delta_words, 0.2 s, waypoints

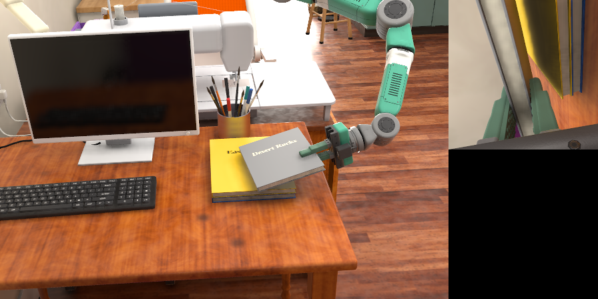R 186 730 1223, -95 22 -22, 22 98 3, 16. Base. Camera 1582, -2 50 87, 100 4 0

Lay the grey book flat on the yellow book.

R left 15 down 1 away 38 cw 7 tipleft 1 close 16 B500500500
